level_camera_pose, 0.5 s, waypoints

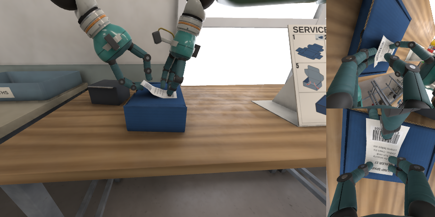R 16 106 366, -30 95 1, -18 -7 98, 34, tips 0 -26 145, 12 25 147, -12 25 147. L -57 82 360, 56 80 21, 75 -60 30, 17, tips 0 17 145, 12 -16 147, -12 -19 147. Base. Head -1 26. Camera 201, 0 44 90, 100 0 0
R504527342470595501482493598034t500500500i500500500m500500500 L486521340556580521575440530017t500500500i500500500m500500500 B500500500 E500500

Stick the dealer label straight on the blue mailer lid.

R504529341470595502482493598037t500497501i500499499 L486520341555581521574441531020t500501500i500499499m500499500
